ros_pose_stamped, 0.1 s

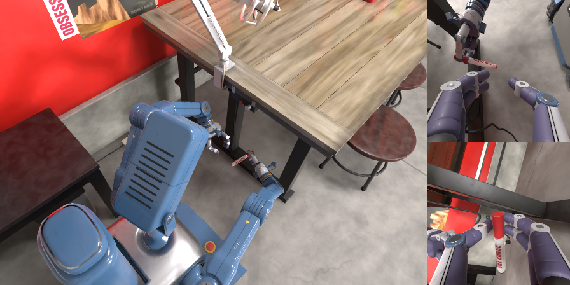R 704 98 272, 35 93 -8, 30 -20 -93, 14, tips 0 -16 145, 12 14 146, -12 14 146. L 580 197 348, 9 -56 -83, -97 14 -20, 32, tips 0 25 145, 12 -24 146, -12 -24 147. Camera -26 -311 1491, 43 40 -81, 71 -70 3
right_pose: {position: {x: 0.7038, y: 0.0976, z: 0.2724}, orientation: {x: -0.735, y: 0.000, z: -0.240, w: 0.634}}
right_gripper: {position: 0.0137}
right_thumb: {thumb_x: 0.0000, thumb_y: -0.0164, thumb_z: 0.1448}
right_index: {index_x: 0.0115, index_y: 0.0144, index_z: 0.1462}
right_middle: {middle_x: -0.0115, middle_y: 0.0144, middle_z: 0.1463}
left_pose: {position: {x: 0.5801, y: 0.1968, z: 0.3477}, orientation: {x: 0.604, y: -0.741, z: 0.254, w: 0.149}}
left_gripper: {position: 0.0321}
left_thumb: {thumb_x: 0.0000, thumb_y: 0.0252, thumb_z: 0.1455}
left_index: {index_x: 0.0115, index_y: -0.0237, index_z: 0.1465}
left_middle: {middle_x: -0.0115, middle_y: -0.0241, middle_z: 0.1470}

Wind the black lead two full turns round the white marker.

right_pose: {position: {x: 0.7146, y: 0.1025, z: 0.3217}, orientation: {x: -0.722, y: -0.047, z: -0.277, w: 0.632}}
right_gripper: {position: 0.0001}
right_thumb: {thumb_x: 0.0000, thumb_y: -0.0071, thumb_z: 0.1413}
right_index: {index_x: 0.0115, index_y: 0.0084, index_z: 0.1437}
right_middle: {middle_x: -0.0115, middle_y: 0.0073, middle_z: 0.1441}
left_pose: {position: {x: 0.5815, y: 0.2045, z: 0.3532}, orientation: {x: 0.655, y: -0.684, z: 0.272, w: 0.170}}
left_gripper: {position: 0.0325}
left_thumb: {thumb_x: 0.0000, thumb_y: 0.0254, thumb_z: 0.1455}
left_index: {index_x: 0.0115, index_y: -0.0236, index_z: 0.1464}
left_middle: {middle_x: -0.0115, middle_y: -0.0240, middle_z: 0.1470}
